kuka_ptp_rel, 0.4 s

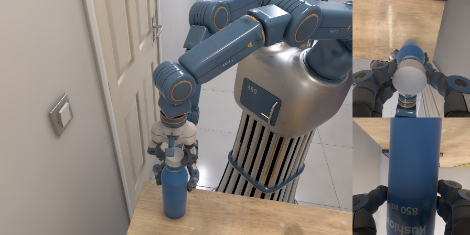R joints -11 86 -8 75 -38 -43 -87, 640 111 137, 67 65 -37, -70 72 -1, 65, tips 0 -43 115, 15 44 117, -16 45 117. L joints -10 71 -15 42 -7 69 150, 652 124 272, 1 0 -100, 79 -61 0, 38, tips 0 31 115, 15 -29 117, -16 -31 117. Torso joints 423. Camera 923 526 811, -43 -62 -65, -82 57 0

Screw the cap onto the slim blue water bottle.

R: PTP_REL {A1 0.01, A2 0.03, A3 0.00, A4 -0.06, A5 -0.04, A6 0.03, A7 0.04}
R: GRIP(50.2)
L: PTP_REL {A1 0.06, A2 0.50, A3 -0.03, A4 0.23, A5 0.05, A6 -0.71, A7 0.11}
L: GRIP(23.1)
